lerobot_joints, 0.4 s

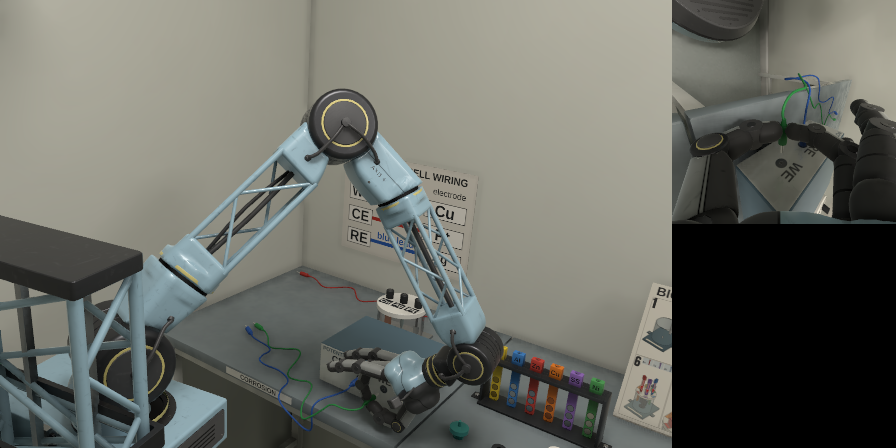R joints 30 44 -29 114 48 80 -172, 447 -265 853, 10 75 -66, 12 65 75, 3, tips 0 -14 157, 30 95 176, 0 12 160, -30 95 176. Torso joints 434. Base. Camera -601 -666 1597, 86 40 -31, 44 -90 5
{"j1.pos": 29.8, "j2.pos": 43.7, "j3.pos": -28.7, "j4.pos": 114.2, "j5.pos": 47.8, "j6.pos": 80.3, "j7.pos": -171.9, "grip.pos": 2, "thumb_x.pos": 0.0, "thumb_y.pos": -14.4, "thumb_z.pos": 157.4, "index_x.pos": 30.3, "index_y.pos": 95.2, "index_z.pos": 175.9, "middle_x.pos": 0.0, "middle_y.pos": 12.1, "middle_z.pos": 159.5, "ring_x.pos": -30.3, "ring_y.pos": 95.2, "ring_z.pos": 175.9, "t1.pos": 434.0, "forward.pos": 0.0, "left.pos": 0.0, "turn_left.pos": 0.0}

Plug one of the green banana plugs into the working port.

{"j1.pos": 29.8, "j2.pos": 43.7, "j3.pos": -28.7, "j4.pos": 114.2, "j5.pos": 47.8, "j6.pos": 80.3, "j7.pos": -171.9, "grip.pos": 0, "thumb_x.pos": 0.0, "thumb_y.pos": 2.7, "thumb_z.pos": 146.3, "index_x.pos": 30.3, "index_y.pos": 94.9, "index_z.pos": 176.1, "middle_x.pos": 0.0, "middle_y.pos": -16.8, "middle_z.pos": 137.5, "ring_x.pos": -30.3, "ring_y.pos": 94.9, "ring_z.pos": 176.0, "t1.pos": 434.1, "forward.pos": 0.2, "left.pos": 0.0, "turn_left.pos": 0.0}
